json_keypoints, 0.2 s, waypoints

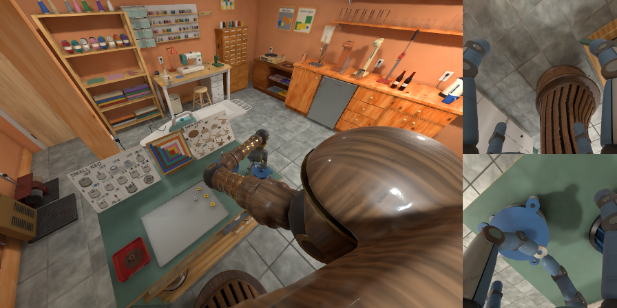R 570 -616 925, 0 0 -100, 98 21 0, 16, tips 0 -17 163, 116 0 177, 0 18 162, -121 0 175. L 49 563 867, 0 0 -100, 97 23 0, 195, tips 0 110 179, 110 0 179, 0 -110 179, -110 0 179. Base. Head -36 46. Camera 98 -48 1792, 56 -41 -72, -59 -81 0
{"right": {"points": [569.8, -616.0, 1045.2, 552.8, -620.0, 925.2, 587.5, -612.4, 925.2], "thumb": [0.0, -17.4, 162.7], "index": [116.4, -0.1, 177.0], "middle": [-0.1, 17.7, 162.2], "ring": [-121.4, 0.0, 174.9]}, "left": {"points": [49.2, 562.1, 986.7, 154.4, 586.8, 867.1, -55.5, 538.2, 866.4], "thumb": [0.0, 109.7, 178.8], "index": [109.8, 0.0, 178.8], "middle": [0.0, -109.7, 178.9], "ring": [-109.8, 0.0, 178.8]}, "base": [0.0, 0.0, 0.000], "head": [-0.629, 0.800]}

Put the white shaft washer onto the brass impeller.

{"right": {"points": [583.3, -600.4, 1099.4, 572.9, -602.4, 979.4, 593.1, -597.8, 979.3], "thumb": [0.0, -9.5, 156.7], "index": [115.6, -0.1, 177.4], "middle": [-0.1, 6.8, 154.5], "ring": [-119.0, 0.0, 175.6]}, "left": {"points": [49.2, 562.3, 986.9, 154.4, 586.9, 867.2, -55.4, 538.2, 866.5]}, "base": [0.0, 0.1, 0.000]}
